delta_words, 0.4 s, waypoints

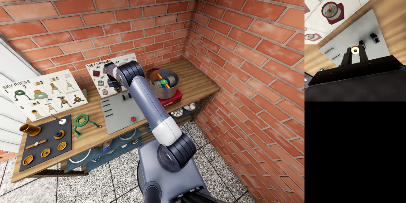R -280 649 575, 0 100 0, 99 0 16, 23. Base. Camera 757, 0 81 58, 100 0 0

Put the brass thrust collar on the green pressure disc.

R right 107 up 95 away 3 ccw 1 close 23
